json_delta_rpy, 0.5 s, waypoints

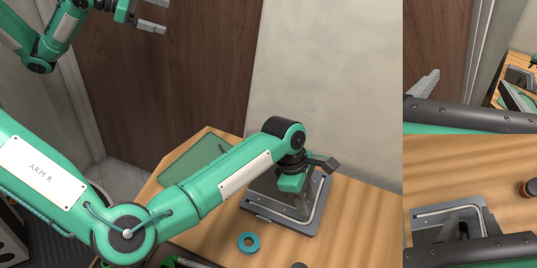R 706 -540 78, 26 -40 -88, -79 -61 5, 44. L 569 15 289, 85 -40 -33, -44 -90 -4, 110. Camera 295 -827 840, 27 58 -76, 91 -41 1

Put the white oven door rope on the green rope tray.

{"right": {"position": {"x": 7.1, "y": -26.4, "z": -48.1}, "rotation": {"roll": 0.3, "pitch": 0.5, "yaw": 0.5}}, "left": {"position": {"x": -0.2, "y": 0.0, "z": 0.2}, "rotation": {"roll": -0.1, "pitch": -0.1, "yaw": 0.0}}}
